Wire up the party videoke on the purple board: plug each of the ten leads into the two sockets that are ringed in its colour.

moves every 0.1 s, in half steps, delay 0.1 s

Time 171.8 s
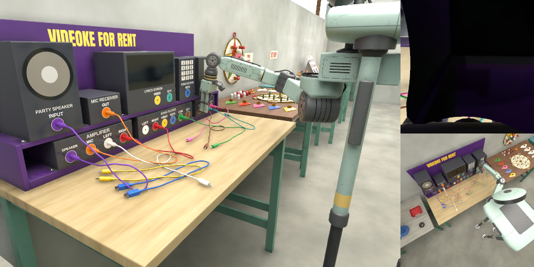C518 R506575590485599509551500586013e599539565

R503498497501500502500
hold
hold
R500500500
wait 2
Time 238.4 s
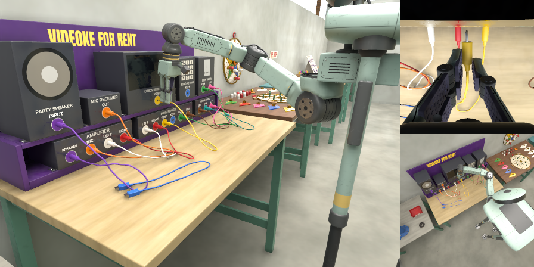C518 R466548518487599508553500585013e555512546

R491500505
R493500503
R494500502
hold
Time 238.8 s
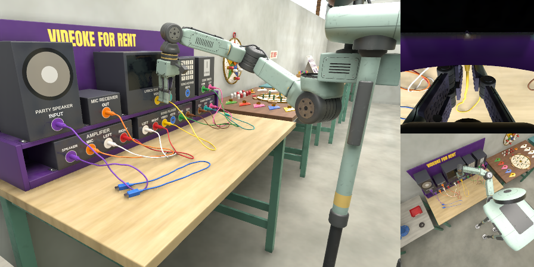C518 R465548519488599507553500585013e554512545

hold
R486500509504500505500
R477500516505500509500
R477500516505500509500
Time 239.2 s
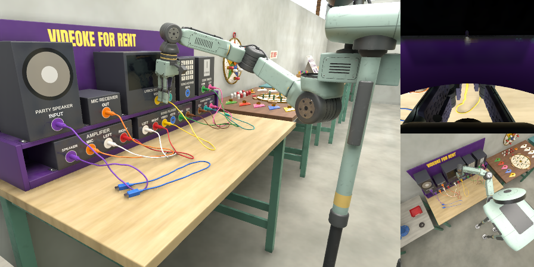C518 R463548519486599509553500585013e553512545

R479500515
hold
R484500513503502507500
hold
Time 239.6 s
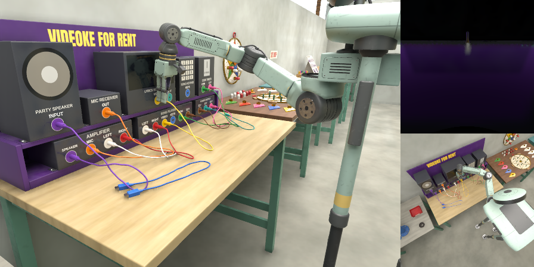C518 R463548520486599509552500585013e553512545

hold
R494500505501502504500e506492501
R502498499501502502500
R504498499
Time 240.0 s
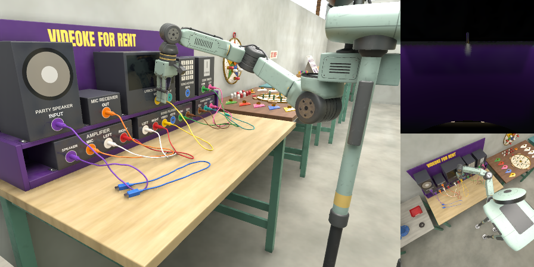C518 R462548520485598509553500585013e553512545

R503498500500500500500
R503498500
hold
R500500500500500500500
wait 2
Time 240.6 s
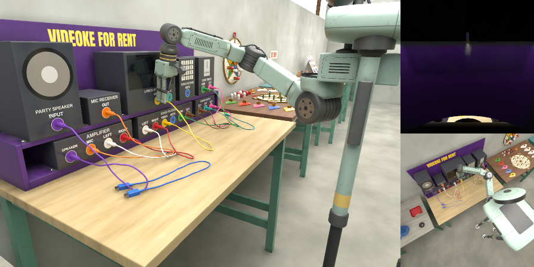C518 R462548520484598509553500585013e554511545

hold
R502500499500500500525
hold
hold
hold
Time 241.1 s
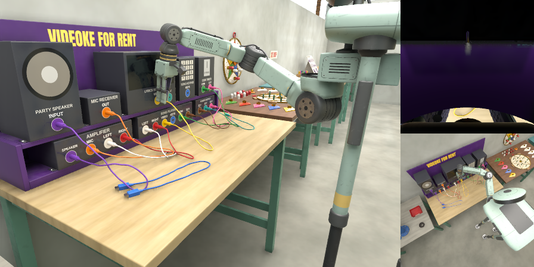C518 R463548520484598509552500585024e554511545

hold
hold
R500498500
R503476487
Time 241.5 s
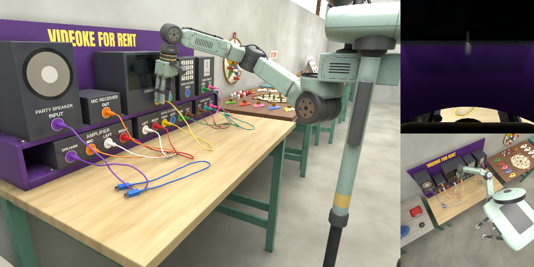C518 R463548520484598509552500585038e554511545

R508450468
R507444435500492500500
R500456405500482500500e470472463
R495472383500472497500e462478456
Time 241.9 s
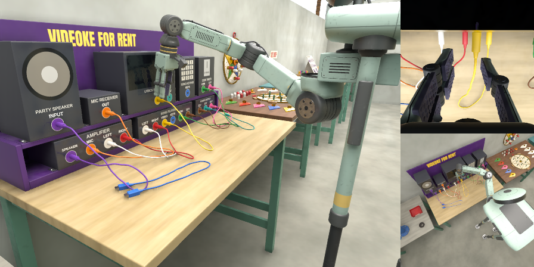C518 R464540513484598509551500586038e552508542

R494484379500468497500e456488456
R494494379499466498500e457496457
R491500378498464501500e455500454
R493506374500460500500e451504449
